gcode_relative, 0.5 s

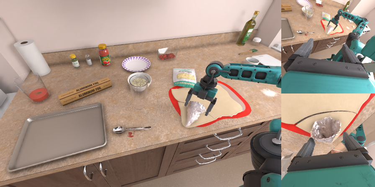R 246 -470 974, 2 26 -97, -100 9 0, 94. L 271 52 1277, 6 -88 -46, -94 -20 26, 94. Camera 255 41 1499, 38 -60 -70, -85 -52 -1

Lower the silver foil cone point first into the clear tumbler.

T1 G91 G1 X-1.6 Y-19.9 Z-21.5
